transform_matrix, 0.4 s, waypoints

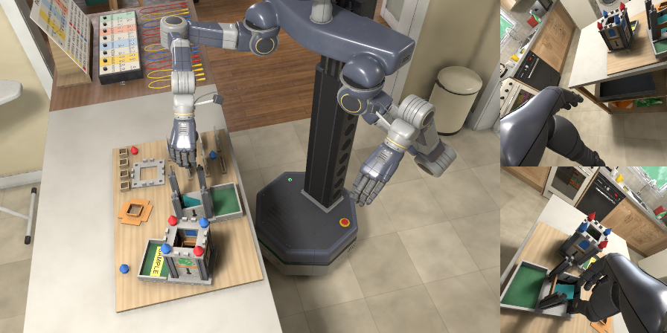R 539 -39 226, -1 -1 -100, 71 70 -1, 20, tips 15 29 124, 21 65 126, 4 64 126, -13 65 122, -27 67 110. L 275 411 279, 0 0 -100, -100 0 0, 96, tips 15 12 123, 21 -106 124, 4 -106 125, -13 -107 122, -28 -104 102. Base. Camera 970 745 1219, -41 -49 -77, -74 67 -3
right matrix: -0.704 0.710 -0.010 0.539 0.710 0.704 -0.005 -0.039 0.003 -0.011 -1.000 0.226; gripper: 0.020; thumb: 0.015 0.029 0.124; index: 0.021 0.065 0.126; middle: 0.004 0.064 0.126; ring: -0.013 0.065 0.122; little: -0.027 0.067 0.110
left matrix: 0.000 -1.000 -0.002 0.275 -1.000 0.000 -0.002 0.411 0.002 0.002 -1.000 0.279; gripper: 0.096; thumb: 0.015 0.012 0.123; index: 0.021 -0.106 0.124; middle: 0.004 -0.106 0.125; ring: -0.013 -0.107 0.122; little: -0.028 -0.104 0.102
base: 0.000 0.000 0.000

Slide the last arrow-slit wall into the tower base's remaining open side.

right matrix: -0.324 0.946 -0.009 0.483 0.946 0.324 0.005 -0.108 0.007 -0.007 -1.000 0.191; middle: 0.004 0.065 0.126
left matrix: 0.000 -1.000 -0.002 0.275 -1.000 0.000 -0.001 0.411 0.001 0.002 -1.000 0.279
